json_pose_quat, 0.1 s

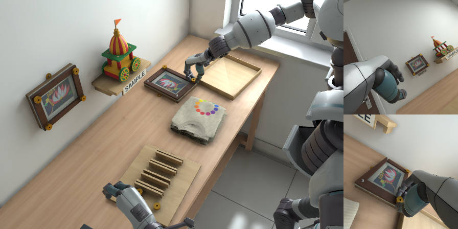R 728 -358 52, 0 1 -100, 99 -12 0, 15, tips 22 40 153, 34 76 155, 9 73 154. L 533 472 247, 75 -15 -64, -63 13 -77, 24, tips 21 -35 153, 30 -80 155, 6 -80 155. Base. Camera 115 820 1112, 38 -60 -71, -85 -53 -1
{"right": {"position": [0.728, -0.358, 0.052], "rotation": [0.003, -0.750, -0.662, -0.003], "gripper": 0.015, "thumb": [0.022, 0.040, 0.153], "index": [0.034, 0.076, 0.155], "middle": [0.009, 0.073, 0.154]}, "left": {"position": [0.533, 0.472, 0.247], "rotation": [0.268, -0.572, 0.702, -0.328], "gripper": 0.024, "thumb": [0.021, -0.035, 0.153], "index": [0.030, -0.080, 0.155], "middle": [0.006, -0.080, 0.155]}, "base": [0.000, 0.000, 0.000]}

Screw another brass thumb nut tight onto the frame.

{"right": {"position": [0.730, -0.357, 0.052], "rotation": [0.001, -0.880, -0.475, 0.001], "gripper": 0.000, "thumb": [0.024, 0.059, 0.147], "index": [0.032, 0.066, 0.151], "middle": [0.008, 0.066, 0.151]}, "left": {"position": [0.534, 0.472, 0.247]}}
